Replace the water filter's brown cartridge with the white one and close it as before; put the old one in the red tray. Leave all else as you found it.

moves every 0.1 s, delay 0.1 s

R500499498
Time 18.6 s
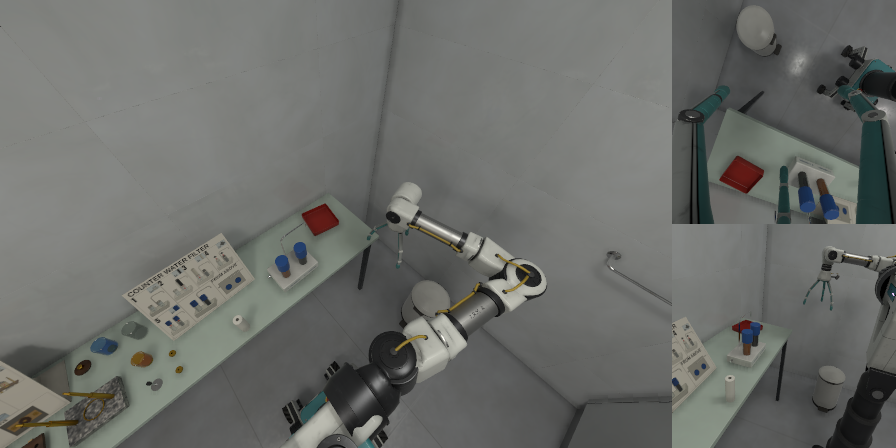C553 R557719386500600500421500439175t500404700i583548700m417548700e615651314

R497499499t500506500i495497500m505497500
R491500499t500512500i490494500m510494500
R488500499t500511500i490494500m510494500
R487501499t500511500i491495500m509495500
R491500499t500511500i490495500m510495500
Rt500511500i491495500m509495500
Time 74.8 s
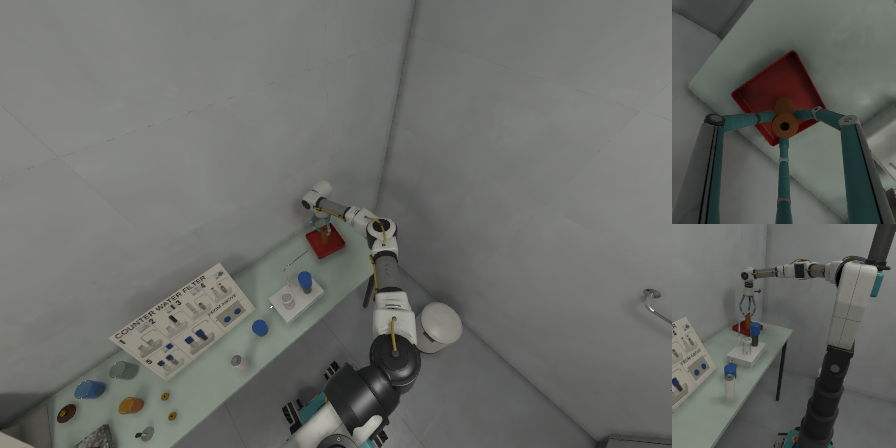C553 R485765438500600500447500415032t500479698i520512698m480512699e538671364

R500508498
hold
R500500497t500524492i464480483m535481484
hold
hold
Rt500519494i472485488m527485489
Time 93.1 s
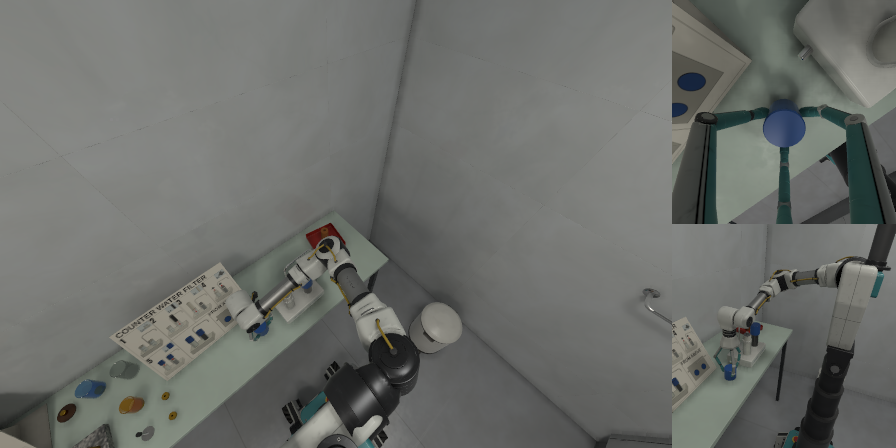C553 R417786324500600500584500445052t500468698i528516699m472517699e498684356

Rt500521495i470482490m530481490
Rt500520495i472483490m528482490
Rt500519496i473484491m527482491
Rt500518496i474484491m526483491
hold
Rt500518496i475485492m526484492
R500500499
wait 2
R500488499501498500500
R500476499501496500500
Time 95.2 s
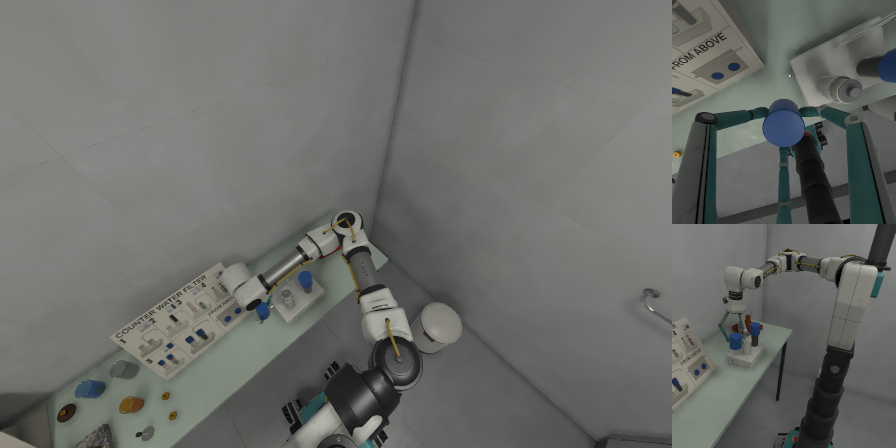C553 R428745330499600500598501482052t500468698i527516699m471517699e512658364

R542466526500484499500
R540470525500485499500
R535483521500485499500t500517496i476486492e542490500
R528497516500485499500
R517510510500487499500
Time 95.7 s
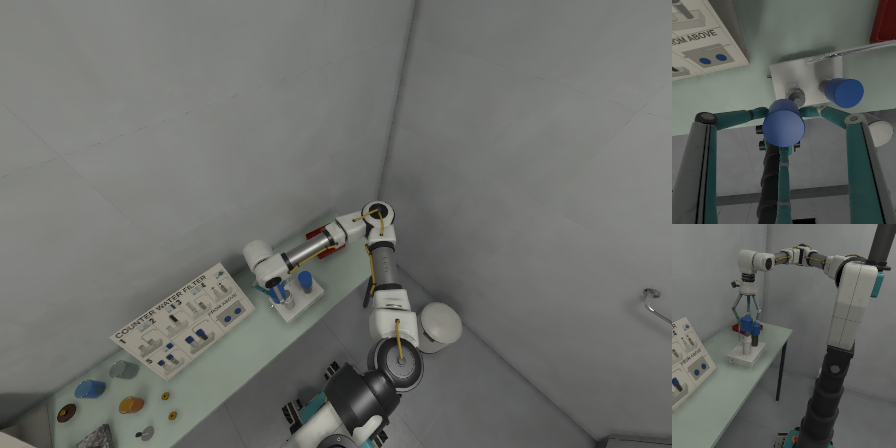C553 R445731342499600500600501507052t500467698i527516699m471517699e533651366

R508516504500490499500
R502513501t500518496i475485492m527484491
R501507499
hold
hold
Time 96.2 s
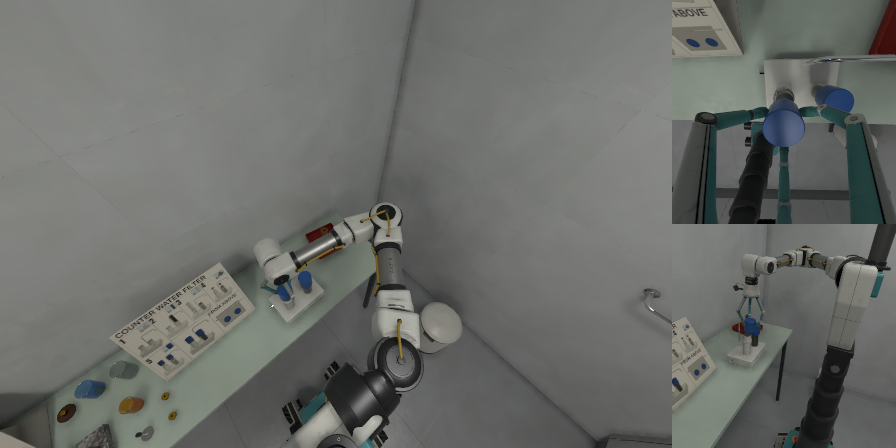C553 R450736345500600500598500520052t500467698i528516699m471517699e538653365

hold
R495505504500499500500
R491513509
R491524508500499500500
R495530504
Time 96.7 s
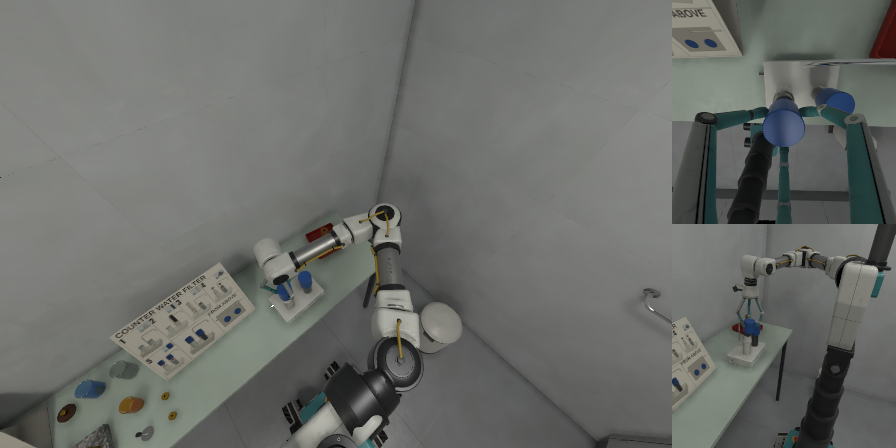C553 R448738346500600500598500521052t500467698i528516699m471517699e537654366

R499528500
R500521498t500517496i475486492m526483491
R500515498
R500512498
R500507499t500518496i474485492m527483491
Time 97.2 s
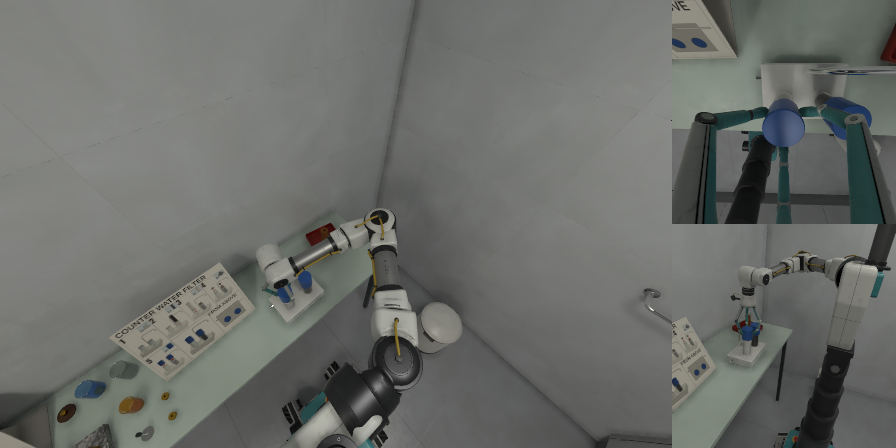C553 R447750348500600499598500521052t500467698i527516699m471516699e535661366

hold
R500501499t500521495i472484491m530483490
hold
hold
R500501499500514500500
R500501499500531500500e504501500
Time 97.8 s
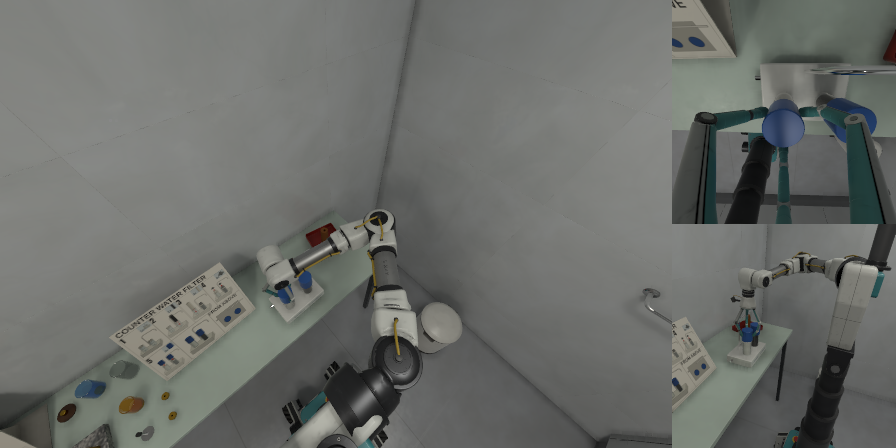C553 R447751348500600500598500521052t500467698i527516699m471516699e535662366

R500501499500550500500t500520496i473484491m528483491
R500501499501562500500
R500501499501569500500
R500501499500571500500e502506499
R500501499500572500500t500519496i474485492m527483491
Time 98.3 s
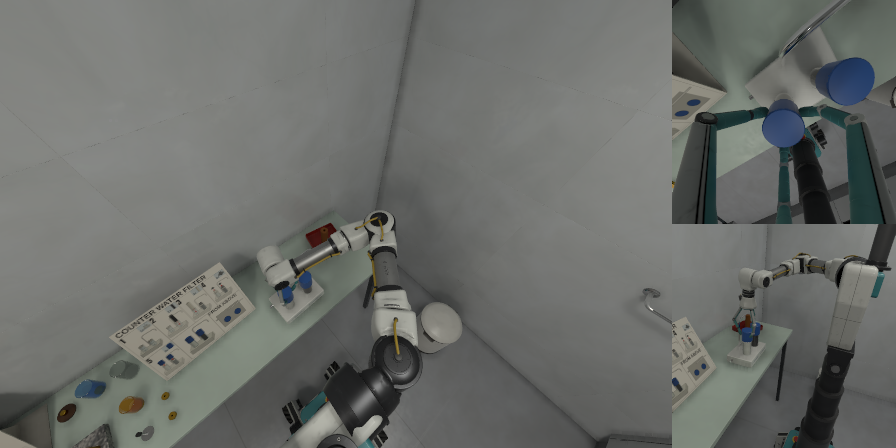C553 R447751348500600500587500451052t500467698i527516699m471517699e536663366

R500501500500572500500
R500501500500572500500t500518496i475486492m525483491e504506500
R500501500500572500500
R500501500500572500500
R500501500500572500500i474485492m527482491
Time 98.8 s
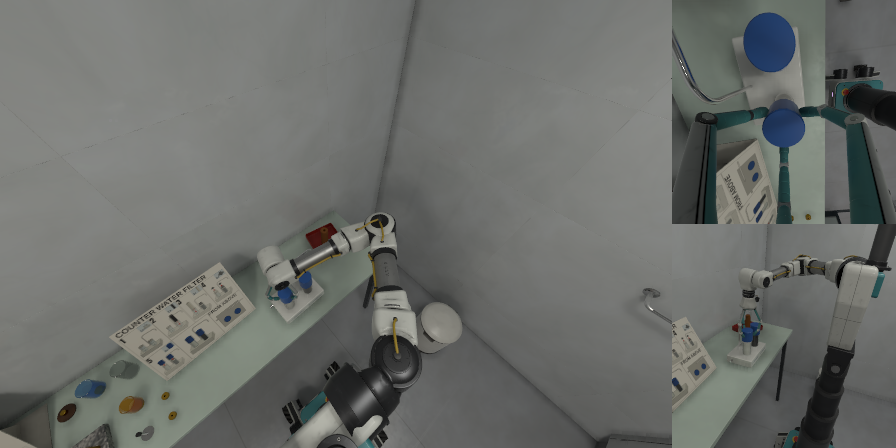C553 R447751348499600500495500400052t500467698i527516699m471517699e536665366

R500501500500572500500e502505499
R500501500500572499500
R500501500500573499500t500519496i473485491
R500501500500573500500
R501501500500572500500e504507499
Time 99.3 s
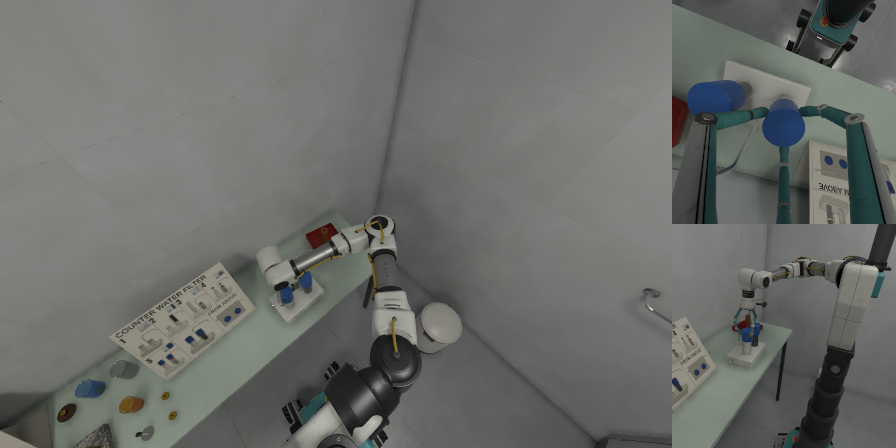C553 R447751348500600500408500460052t500467698i528516699m472517699e536668366

R501501500500572500500
R501501500500572500500
R501501500500572500500
R501501500500572500500e504506499
R501501500500572500500
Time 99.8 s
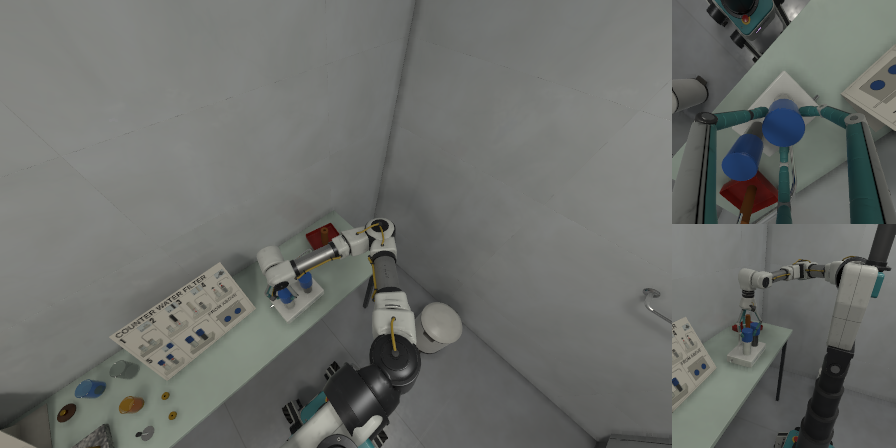C553 R447752348500600500423500564052t500467698i528516699m472517699e537672365

R501501500500573500500
R501501499500573500500
R501501499500572500500e503509498
R501501499500570500500t500521495i472486491m527482491
R500501499500562500500
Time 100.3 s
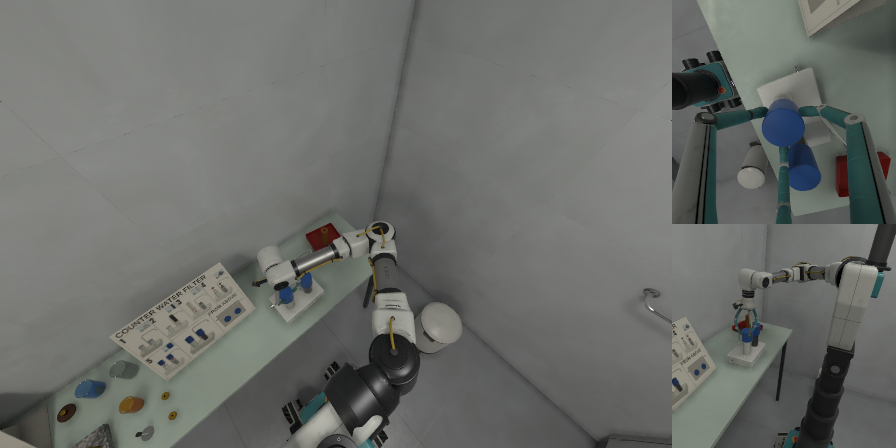C553 R447752348500600500524500597052t500467699i528515699m472516698e537675364

R500501499500551500500t500515497i479489494m521486494e503505499
R500501499500532500500t500505499i493496498m507495498
Rt500499500i501500500m500501500
Rt500499500i501500500m499501500
Rt500498500i502501500
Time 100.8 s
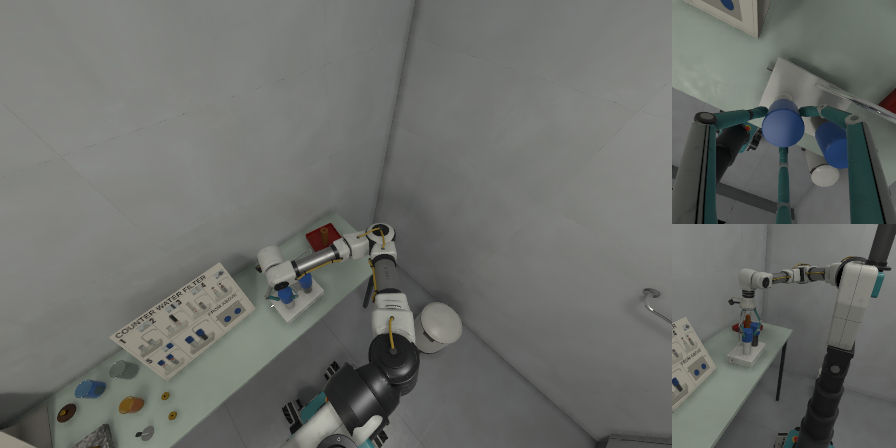C553 R447752348499600500579501561054t500466699i528516699m470517698e538677364

Rt500498500i502501500m499500500
Rt500497500i503502500m497501500
hold
Ri503502500m498501500
Rm499501501
Rt500499501i502501501m499501501
Ri501501501
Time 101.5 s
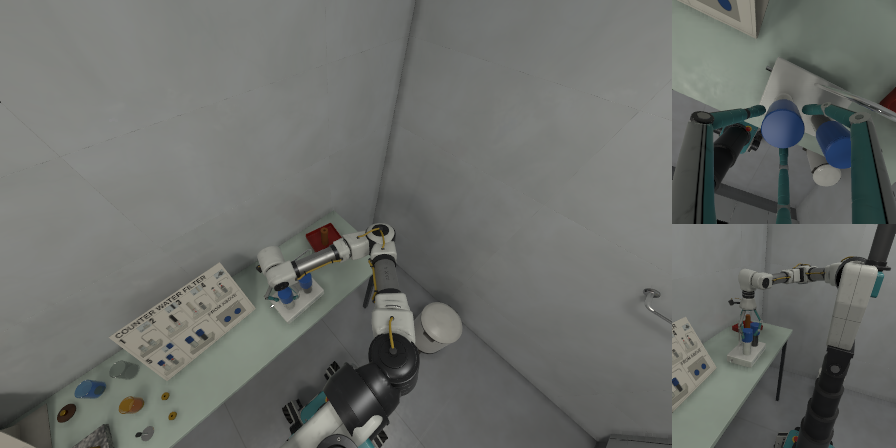C553 R447752348500600500580501560066t500461700i535520700m466519699e538677364

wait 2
R500499499500485500500
R500499499500469500500
R500499499500450500500
R500499498500438500500e501493501
R500499498500431500500
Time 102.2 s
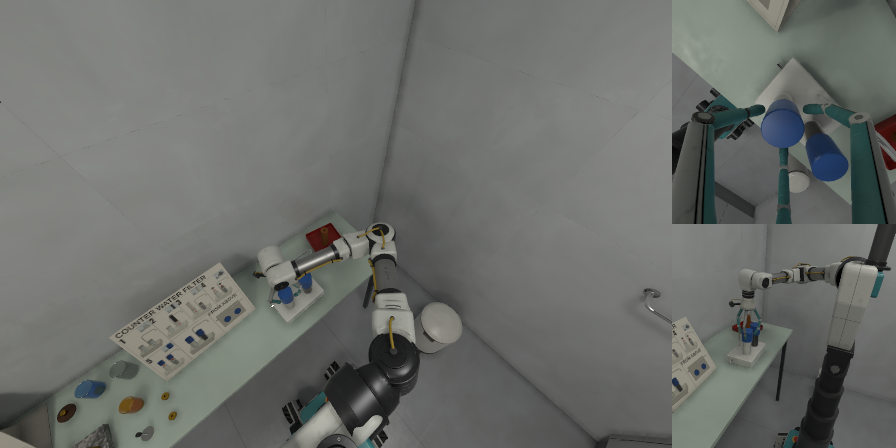C553 R447752348500600499548501588066t500460700i535520700m466519699e538677364

R500498498500429500500
R500499498500429500500e501490502
R499498498500428500500
R499498499501428500500
R499498499500428500500
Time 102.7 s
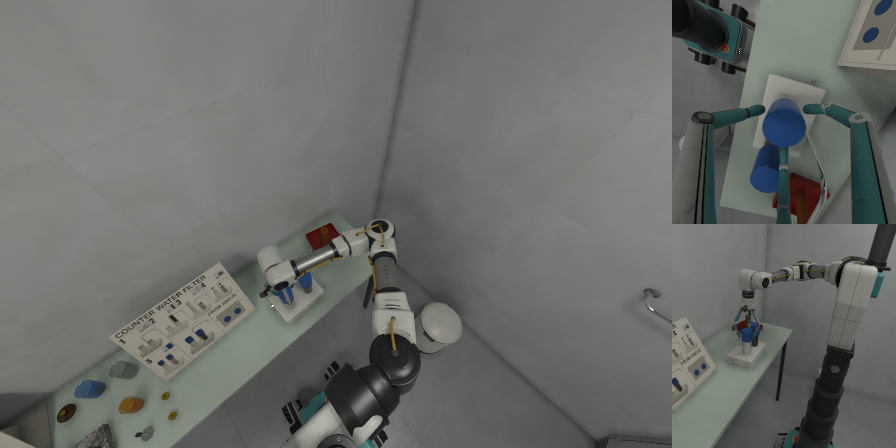C553 R447752347500600499443501582066t500460700i535520700m466519699e537672364

R500499498500428500500e501492501
R500499498500428500500
R500499498500428500500
R500499498500428500500
R500499498500428500500e502491501
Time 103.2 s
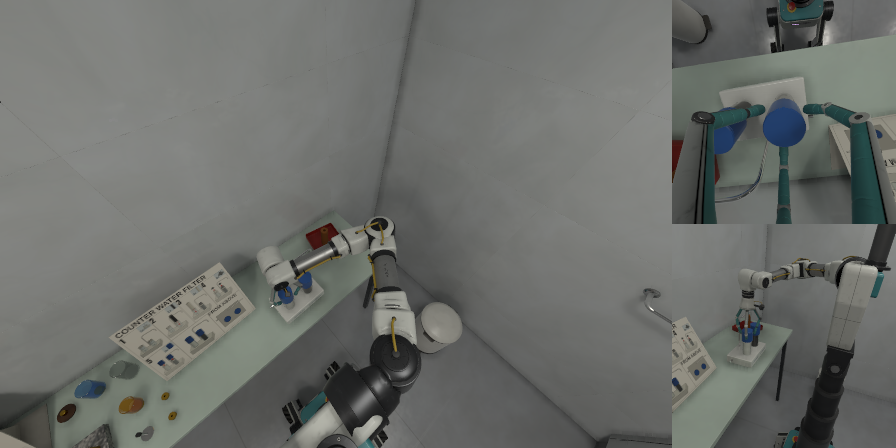C553 R447752348500600500401500484066t500460700i535520700m466519699e536670365

R499498499501428500500
R499498499501428500500
R500499498500428500500
R500498498500428500500
R500498499500430500500e503492501
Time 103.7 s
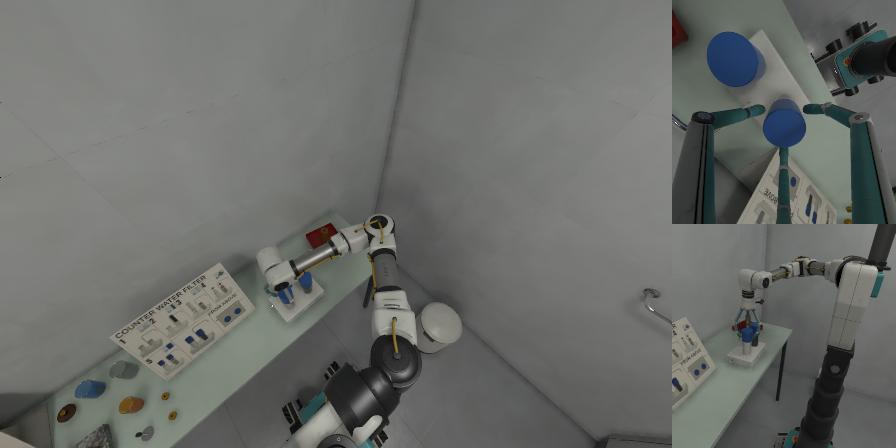C553 R447752347500600500471500404066t500460700i535520700m466519699e536667365

R500498499500438500500
R500499498500450500500t500503500i497499500m502499500
R500499498500469500500t500505500i495498500m504498500
R500499498t500505500i496497500m504498500
R500499499501496500500t500504500i496497500m504498500
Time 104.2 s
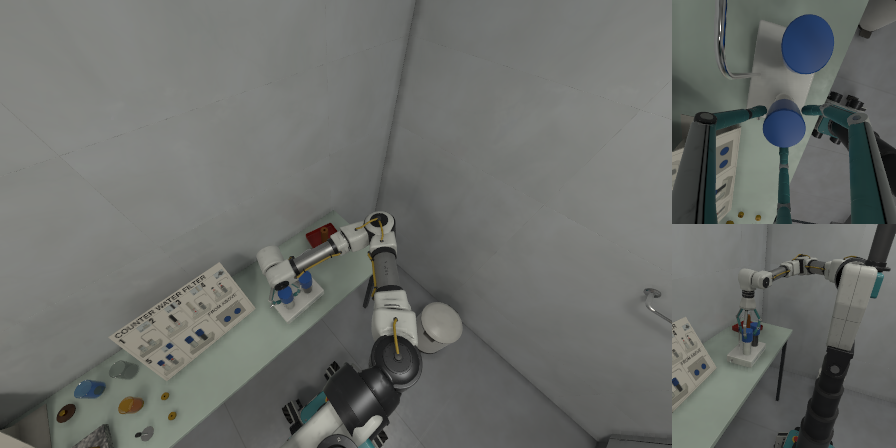C553 R447751347500600500547500412059t500464700i531518700m468518700e536664365

Rt500510498i488493497m512493497
Rt500521494i474485492m526485492
R500499498500502500500t500527492i466480488m534480488
R500499498500515500500t500522494i471483490m530483490
R500498498500531500500t500519495i474485492m526485492
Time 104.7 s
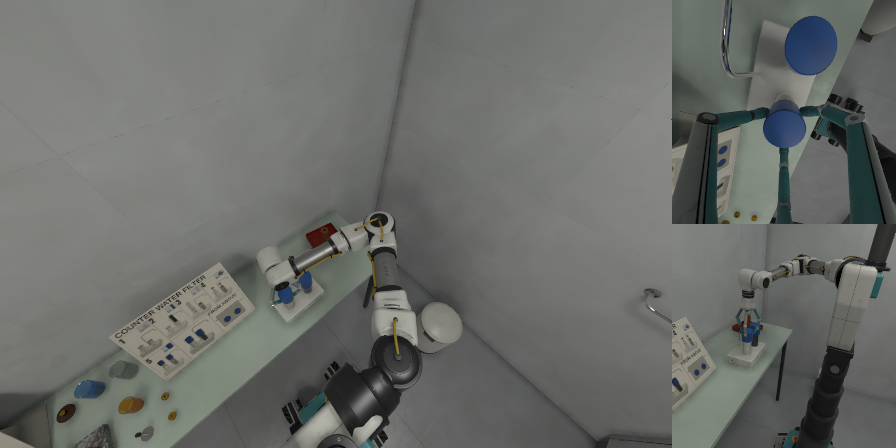C553 R447751347500600500547500412052t500469699i529516699m471517699e536664365

R500498498500549500500t500516496i477488493m522487493e502504499
R500499498500562500500t500515496i478489494m520488494
R499499498500569500500t500514497i479490495m520488495e504504500
R499499498500571500500
R499498499500572500500t500515497i478489494m521488494
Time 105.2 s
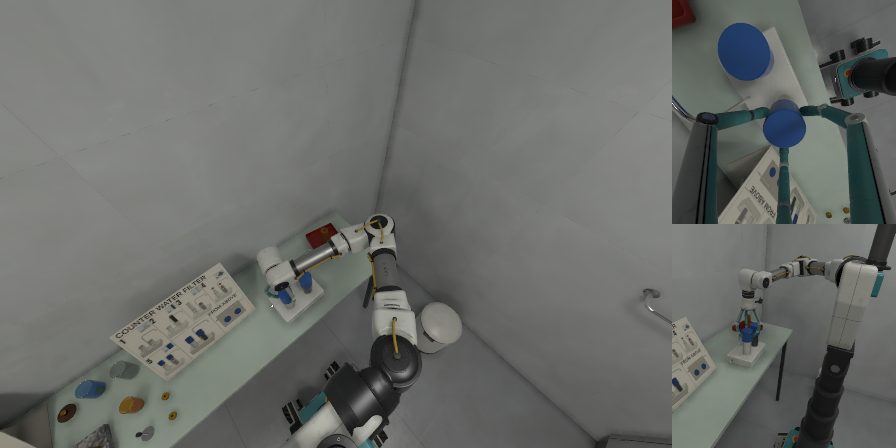C553 R447752347500600500466500406052t500468699i529516699m471517699e536666365

R499499499500572500500
R499499499501572500500e502505499
R499499499501572500500i478490494m519488495
R499499499500572500500
R499499499500573500500
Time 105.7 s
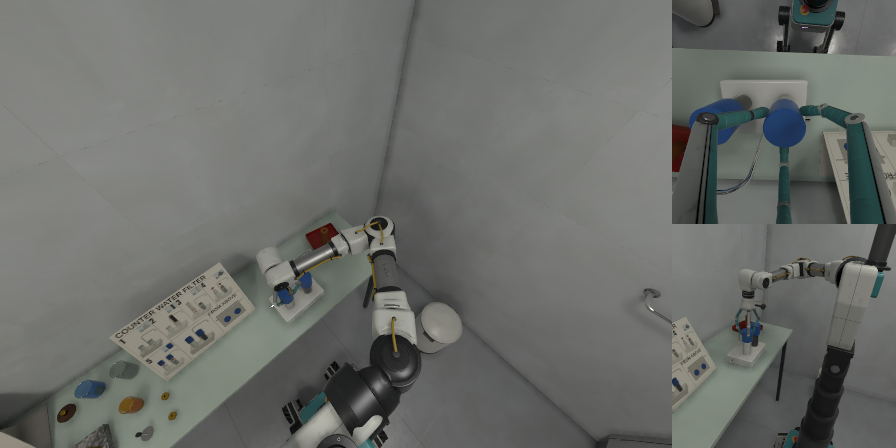C553 R447752347500600500401500490052t500468699i529516699m471517699e536669365

R499499500500573500500e503506499
R499499500500572500500t500514497i479491495m519489495
R499499500500572500500
R500499500500572500500e504506499
R500499500500572500500
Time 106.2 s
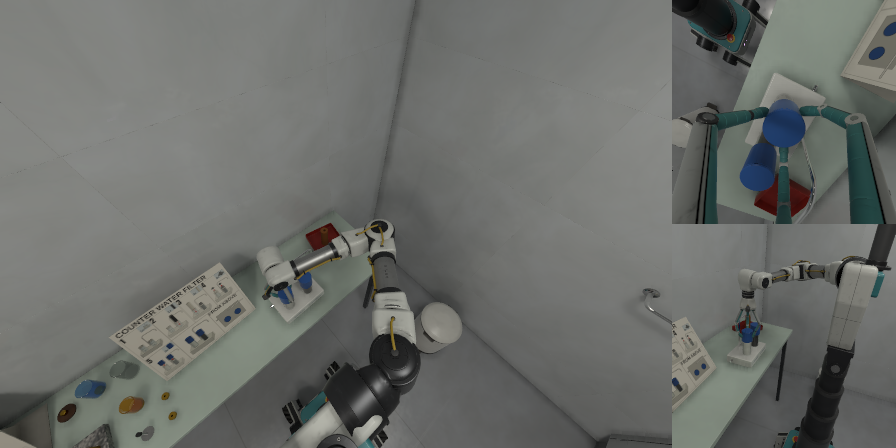C553 R447752347500600499448501585053t500468699i529516699m471516699e536673365

R500499499501572500500
R500499499501572500500
R500499499500571500500e502507498
R500499500500563500500
R500498500500551500500t500511498i485493497m514492497
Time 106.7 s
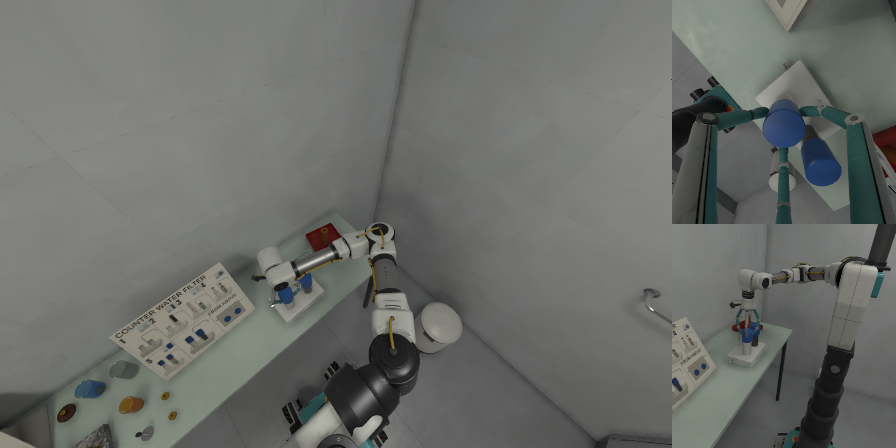C553 R447752347500600500553501585053t500468699i528517699m471516699e537676364

R500498499500531500500t500504499i495498499m505497499
Rt500499500i501500500m500501500
R500499499500504500500t500499500i501501500m499501500
Rt500499500i502501500m499501500
Rt500498500i502502500m499501500
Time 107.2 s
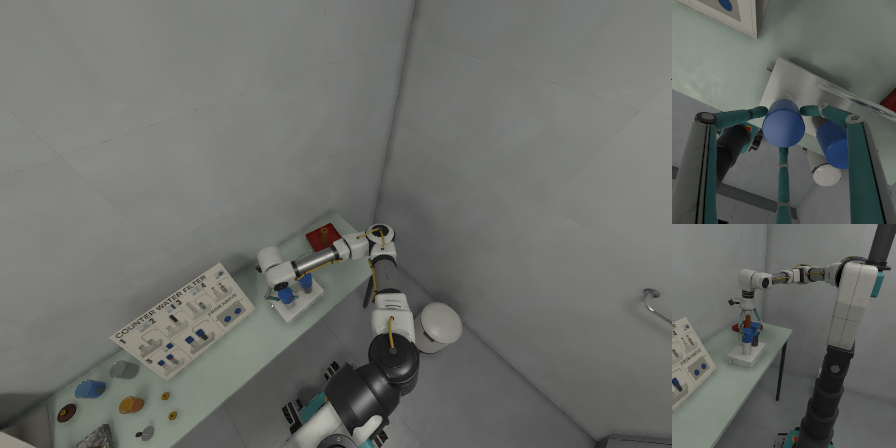C553 R447753348500600500580501560057t500465699i530517699m469517699e537678364

Rt500496500i504503500m497502500
Rt500496500m497502500
hold
hold
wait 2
R500499498500485500500
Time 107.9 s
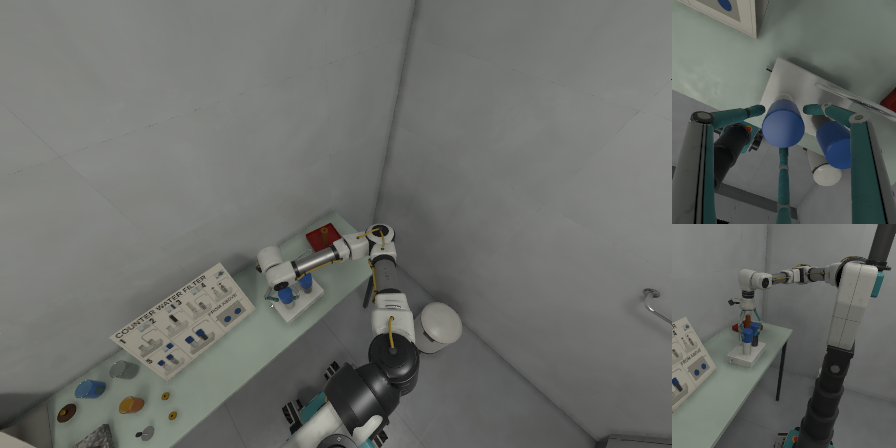C553 R447753348500600499580501560066t500461699i534520699m466519699e537678364

R500498498500469500500
R500498498500450500500e502491502
R500499499501438500500
R500499499501431500500
R500499498500429500500
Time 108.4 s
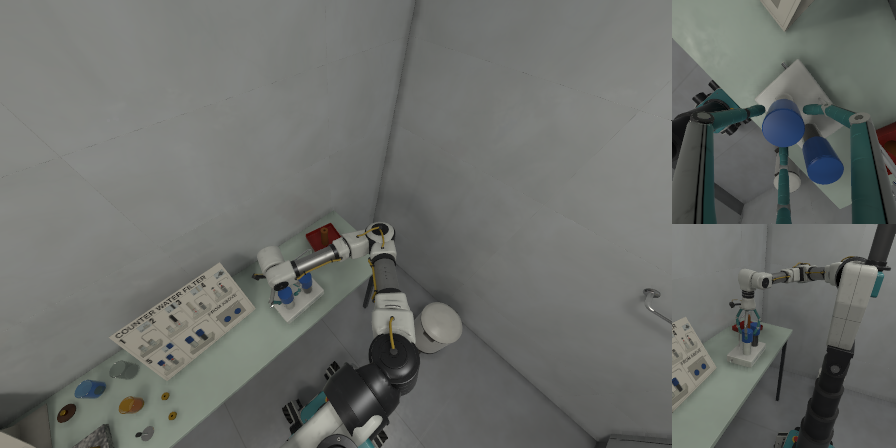C553 R447752348500600500539500592066t500461699i534520699m466519699e537675364

R500499498500428500500e500492501
R499499499500428500500
R500499499500428500500
R500499499500428500500e500492501
R500498498500428500500
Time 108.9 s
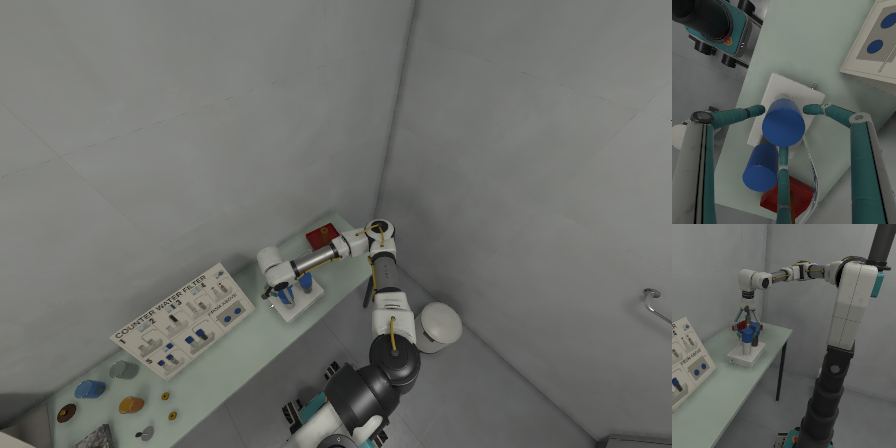C553 R447753348500600500434500575066t500461699i534520699m466519699e537673365

R500498498500428500500
R499498498500428500500e500492501
R500499499501428500500
R500499499501428500500
R500499498500428500500
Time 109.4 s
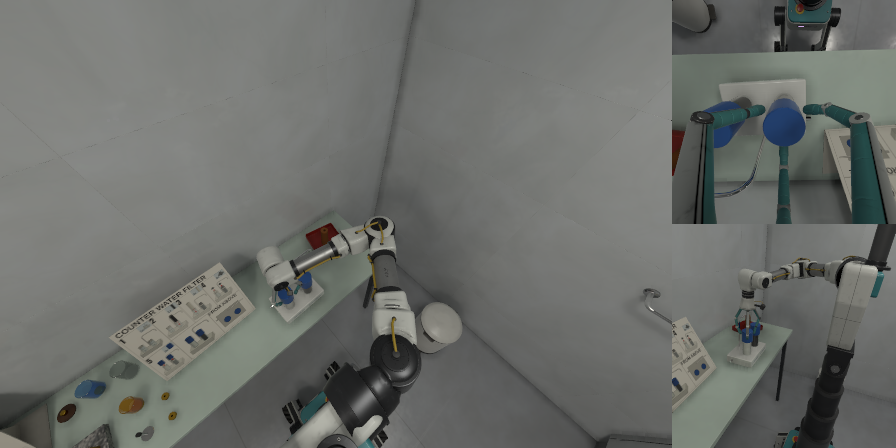C553 R447752347500600500404500473066t500461699i534520699m466519699e536669365

R500499498500428500500e502491501
R500499498500428500500
R500499499501428500500
R500499499501430500500
R500499499500438500500
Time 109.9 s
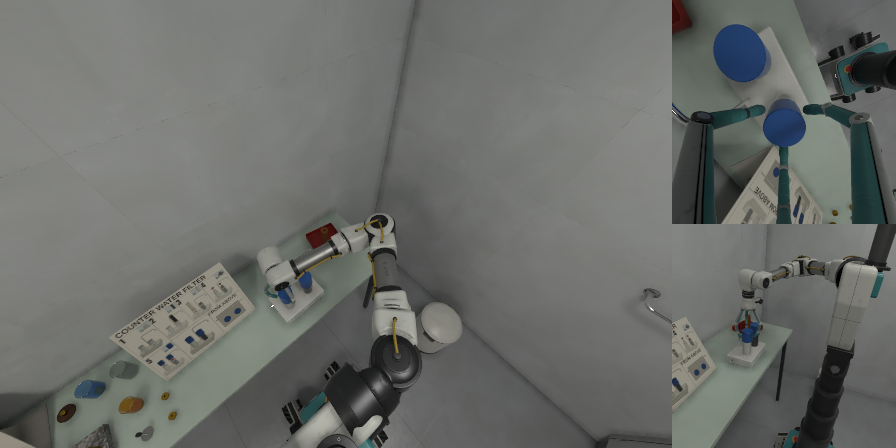C553 R447752347500600500482500402066t500461699i534520699m466519699e536666365

R499498498500450500500t500502500i498498500m502499500e500495500
R499499498500469500500t500504500i496497500m504498500
Rt500504500m504498500
R500499499500496500500t500504500i496498500m504498500
Rt500504500i494497499m506497499
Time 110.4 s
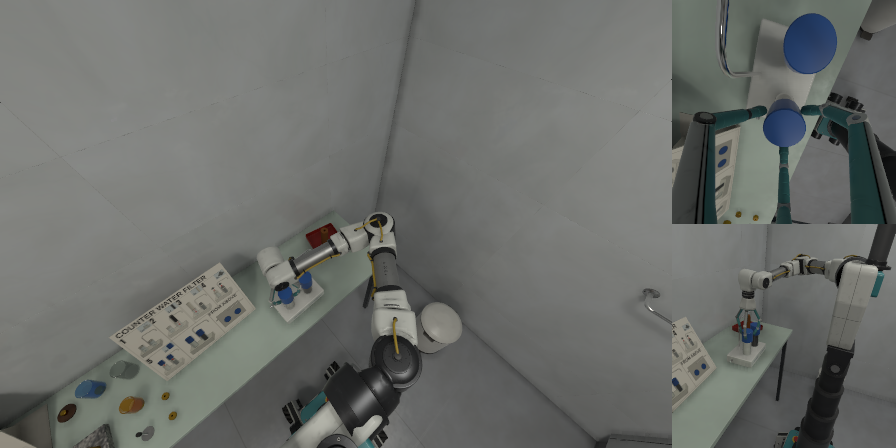C553 R447753347500600500548500412058t500464699i531518699m469518699e536665366

Rt500517496i478487494m522488494
Rt500530491i462478486m538478486
Rt500531490i460476483m541476483
R500499498501502500500t500526493i466479487m535479487
R500498498501515500500t500521495i471482490m530482490
R500498498500531500500t500519495i474484491m527483491
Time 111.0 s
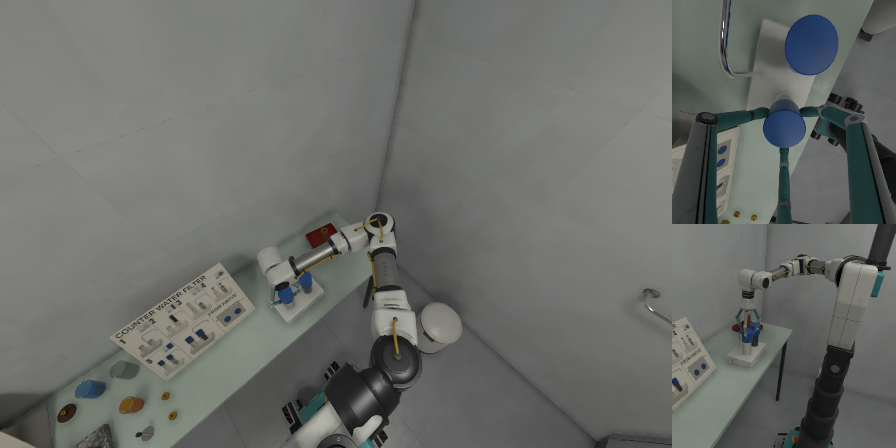C553 R447753347500600500548500412051t500469698i528517699m472517699e536665365

R500499498500549500500t500517496i476486492m524484492
R500499499500561500500t500516496i477487493m522485493e503503500
R500499499501569500500i477488493
R499499499500571500500
R499499499500572500500
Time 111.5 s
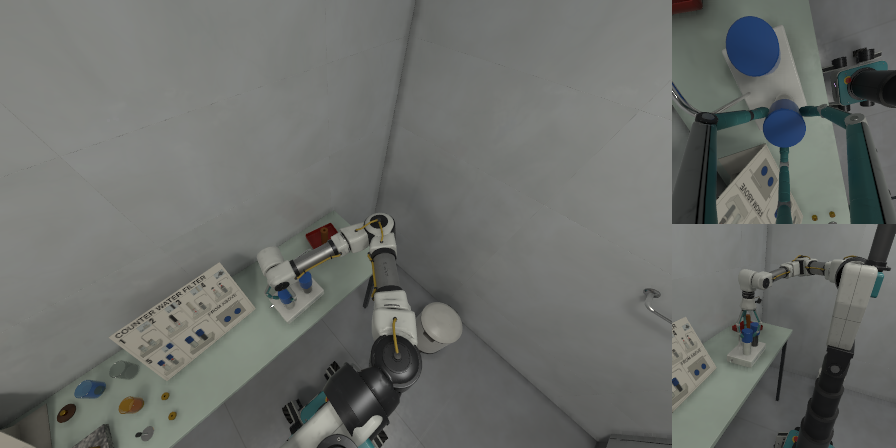C553 R447752347500600500476500403052t500468698i528516699m472517699e536666365

R499499499500572500500e502506499
R499499499500572500500
R499499499500572500500
R499499499500572500500
R499499499500573500500t500518496i474487492m524484492e502506499
